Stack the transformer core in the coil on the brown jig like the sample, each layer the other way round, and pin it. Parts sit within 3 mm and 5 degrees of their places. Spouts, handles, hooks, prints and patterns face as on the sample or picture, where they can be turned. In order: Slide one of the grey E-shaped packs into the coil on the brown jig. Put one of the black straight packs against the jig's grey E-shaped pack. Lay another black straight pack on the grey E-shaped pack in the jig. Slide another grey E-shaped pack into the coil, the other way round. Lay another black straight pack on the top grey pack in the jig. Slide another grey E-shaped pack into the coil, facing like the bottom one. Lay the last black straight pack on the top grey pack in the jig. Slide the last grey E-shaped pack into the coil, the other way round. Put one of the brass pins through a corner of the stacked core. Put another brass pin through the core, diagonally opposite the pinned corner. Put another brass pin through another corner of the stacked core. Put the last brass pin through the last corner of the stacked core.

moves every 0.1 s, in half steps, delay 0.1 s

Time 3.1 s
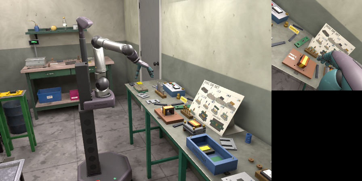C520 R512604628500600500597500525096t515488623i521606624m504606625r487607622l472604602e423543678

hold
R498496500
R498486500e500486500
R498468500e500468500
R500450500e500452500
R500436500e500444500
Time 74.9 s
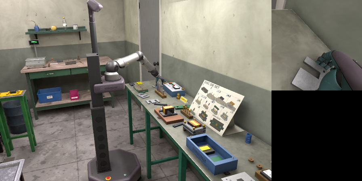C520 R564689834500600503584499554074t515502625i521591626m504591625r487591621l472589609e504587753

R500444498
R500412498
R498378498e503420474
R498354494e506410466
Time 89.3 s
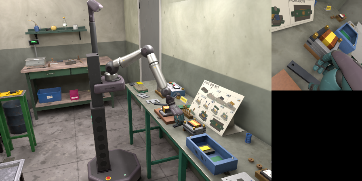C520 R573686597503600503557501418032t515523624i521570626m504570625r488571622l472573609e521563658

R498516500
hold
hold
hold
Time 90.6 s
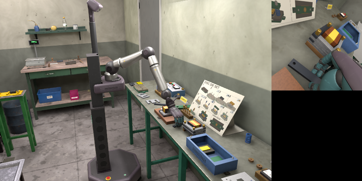C520 R573689597503600503557500418019t515525625i522559626m504559625r488558622l472562609e523566658

Rt500503500i499499500m500501500r500497499l500495500
Rt501511498i499495499m500500499
Rt501519495i499491497m500498498
R498502500t501523493i500489496m500495498r500498499
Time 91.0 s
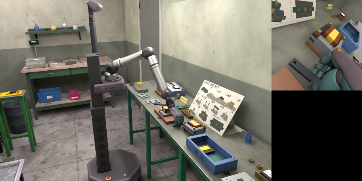C520 R573689597503600503557500418017t515526625i521559626m504557625r487554622l472555609e523566658

Rt501521494
Rt501521494i499488496m501494498r501497499l500499500
hold
hold
hold
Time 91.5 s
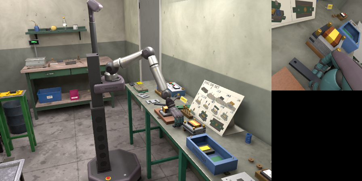C520 R573689597503600503557500418015t516527625i520558626m505556625r488554622l472554609e523566658

R498488500
R496474500
R498450500
R498426502
R494398506
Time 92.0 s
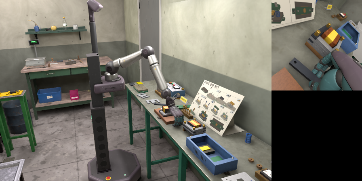C520 R573687597503600503557501418015t516528625i520559626m505556625r488554622l472554609e522564658

R485382515500502500500
R464390538500508500500
R439414565500514500500
R418448588502518500500t499521493
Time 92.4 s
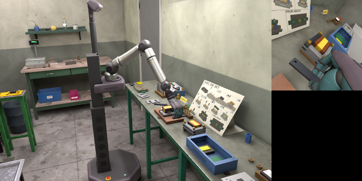C520 R571671598503600502556500417015t516528625i520559626m505556625r488554622l472554609e515551661

R409474599502520500500
R409496595500520500500
R418512584500518500500
R441532561500514500500
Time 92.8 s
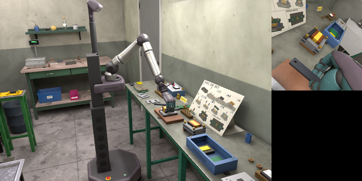C520 R559665613503600503548501412014t516528624i520559626m505557625r488554622l472554609e514543679

R464548538
R481554521
R491548512
R492532508e523532517
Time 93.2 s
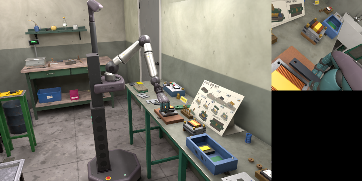C520 R552671621504600502542501409014t516528624i520559626m505557625r488554622l472554609e518547689

Re513520513
hold
R498500500
hold
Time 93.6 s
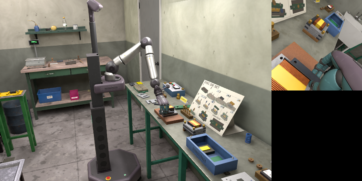C520 R551675622503600503542501409014t516528624i520559626m505557625r488554622l472554609e520551691

hold
R496502504500500498500
R494508508
R494512508
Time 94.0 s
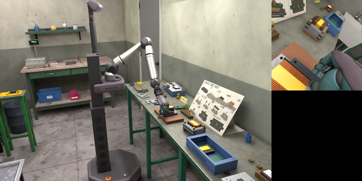C520 R551676622504600503542501409014t516528624i520559626m505557625r488554622l472554609e520551691

R496512506498498498500t498520494i500487495r500498499
hold
hold
R498500502500500500500
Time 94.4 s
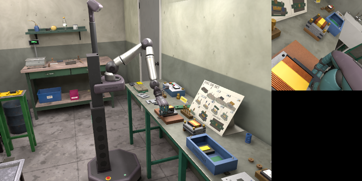C520 R551678623504600502543500410015t515528625i521558626m505557625r488555622l472554609e522553693

hold
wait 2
R498498500t499516496i500491497m500496499r500498499
Rt500505499i500497499m500499500r500499500
Rt500499500i500501500m500501500r500501500l500501500
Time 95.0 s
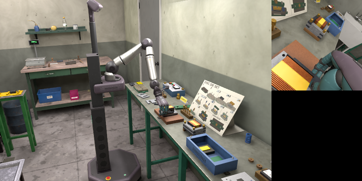C520 R551678623504600502543500409015t515527625i521558626m505557625r487555622l472554609e522553693

R494498500t500497500i500503500m500503500r500503500l500504500
R484496499500504500500t500496500i500505500m500505500r500504500l500506500
R470496500498508502500t500492499i500512499m500513499r500512499l500516500
R454498494498508502500t500497500i500509500m500511500
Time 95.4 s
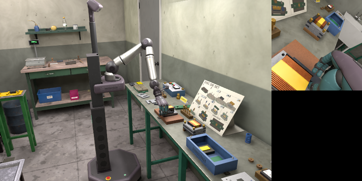C520 R550677623504600502542500409024t515523625i521563626m504561625r487558622l472559609e522553693

R441498491500506502500t500501500m500507500r500509500
R439500483r500506500l501504500
R441500477
R456500468
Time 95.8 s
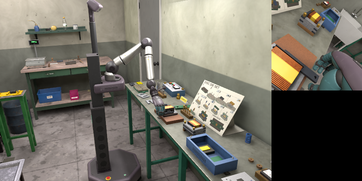C520 R542677622503600501539500408033t515522625i521571626m504570625r487570621l472572609e521552694

R472502463
R490502462
R502502466
R513500477
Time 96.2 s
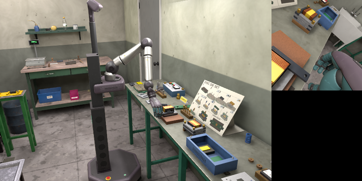C520 R538678616503600502539500408033t515523625i521571626m504570625r487571621l473572609e521552687

R520500491
R526500503
R530498508
R533498510
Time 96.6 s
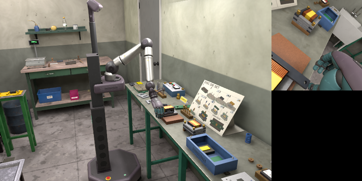C520 R541678615503600502539500408033t515523625i521571626m504570625r487571621l473572609e521552685

R535498512
R533500510t500501500
R526500509
R518498507
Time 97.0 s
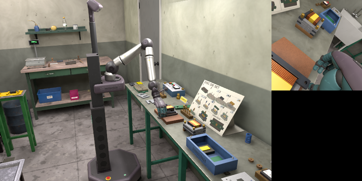C520 R546678616503600502539500408032t515523625i521571626m504570625r487571621l473572609e522553687

R512498505
hold
Rt501500499
hold
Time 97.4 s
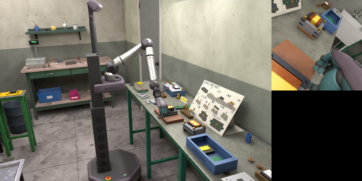C520 R548678617503600502539500408032t515524625i521571626m504570625r487571621l473572609e522553688

hold
Rt500500501
hold
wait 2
R498500498
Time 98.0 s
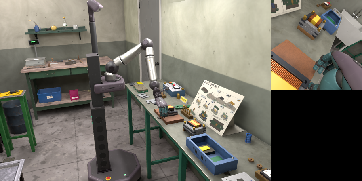C520 R549678617503600502539500408032t515524625i521571626m504570625r487571621l473572609e522553688

hold
hold
hold
R494472498t500495500i500504500m500505500r500504500l500505500
R490446501t500483500i500516500m500516500r500514501l500517500
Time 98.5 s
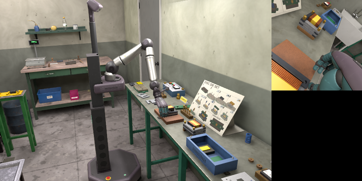C520 R549678617503600502539500408032t515524625i521571626m504570625r487571621l473572609e522553688

R487424523498490500500t500475500i500524500m500524500r500522500l500523497
R487422551498480500500t500480499r500519500l500517496
R488442583500466500500t500489499r500511499
R487466607500456500500
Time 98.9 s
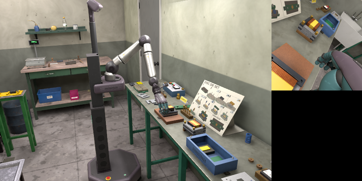C520 R547669619503600501542500409077t515501625i521593626m504593626r487592622l472595607e516545690

R488486619500450500500r500502500
R486496627500448500500
R487498629500448500500
R487498629500448500500e471486562
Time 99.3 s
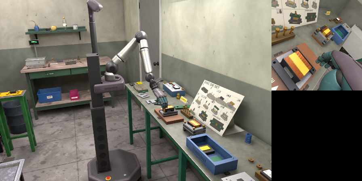C520 R546665636503600501563499422083t515497624i521595626m504596625r487597621l472597606e510538698

R487500629500448500500
R487500629500448500500
R487500629500448500500
R486498627502448500500
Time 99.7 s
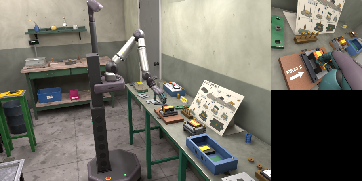C520 R544665656502600502582499443083t515497624i521595626m504596625r487597622l472597606e505536708

R486500627502448500500
R486500627502448500500
R488500627500448498500e464494548
R487500629500446498500e464494548
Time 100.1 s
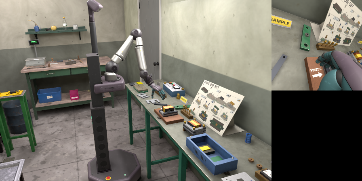C520 R543665676502600502595499467083t515497624i521595626m504596625r487597622l472597606e500534715

R487500629500446498500e464494544
R486498627500448500500e466492536
R486498627500448500500e466492532
R488504625502448500500e472498531
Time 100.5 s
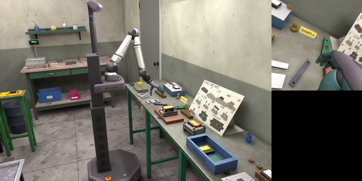C520 R541665696502600502600498495083t515497624i521595626m504596625r487597622l472597606e494533722

R490528611502454500500e496524542
R491556593502462500500
R493580560500474500500
R496588532
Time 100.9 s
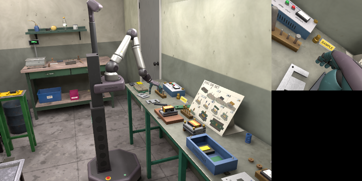C520 R540668714501600503598499521083t515497624i521595626m504596625r487597622l472597606e492535729

R497580510
R496562500
R498540498
R498520496
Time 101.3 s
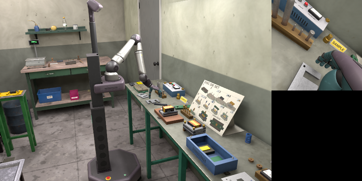C520 R539681719501600502596499527083t515497624i521595626m504596625r487597622l472597606e500548736

hold
hold
hold
hold
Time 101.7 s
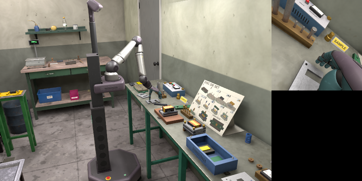C520 R539683719501600503596499527083t515497624i521595626m504596625r487597622l472597606e502551737

hold
hold
R500498498
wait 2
R500514498
R498528498
R498536498
R498536496
R498524496
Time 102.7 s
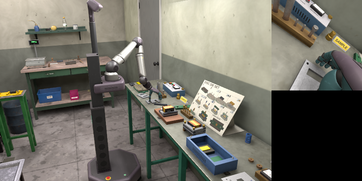C520 R539686719501600503596499527083t515497624i521595626m504596625r487597622l472597606e503555738

hold
hold
hold
Rm499501500
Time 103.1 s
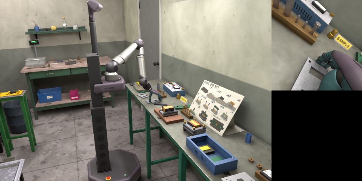C520 R539689719501600503596498527083t515497624i521595626m504596625r487597622l472597606e505558739

hold
Rt500505500i500497499m500495500r500495500l500496502
hold
Rt500506500i500496500r500495500l500496502
Rt500506500i500501500m500495500r500495500l500496501
Rt500501500m500495500r500495500l500495501
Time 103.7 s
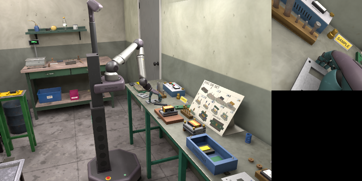C520 R539689719501600503596498527078t515500624i521593625m504593625r487592622l472593608e505558739

Rt500507501i499496500m500499500r500499500
Rt501520501i499489501m500496501r500498500
Rt501533498i499483500m500493500r501496500
Rt501536497i500483500m500491500
